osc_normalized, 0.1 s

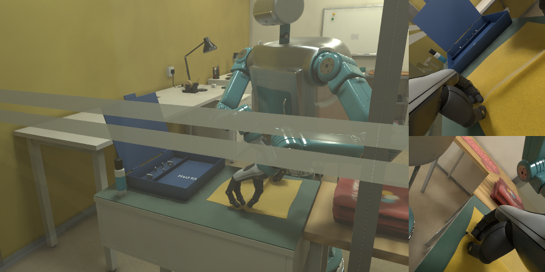R 319 198 13, 2 2 -100, -52 85 0, 13, tips 16 37 121, 21 64 123, 4 67 124. L 495 308 14, 1 0 -100, -56 83 -1, 12, tips 16 -37 121, 21 -59 123, 4 -70 124. Base. Camera 975 968 471, -45 -84 -30, -88 47 -2

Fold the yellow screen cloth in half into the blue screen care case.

[0.000, 0.000, 0.000, 0.000, 0.000, 0.000, 1.00, 0.003, 0.008, 0.001, -0.006, -0.011, 0.003, 0.000, -0.019, -0.003, 0.000, 0.000, 0.000, 0.000, 0.000, 0.000, 1.00, 0.004, 0.009, 0.003, 0.000, 0.000, 0.000, 0.000, 0.000, 0.000, 0.000, 0.000, 0.000]
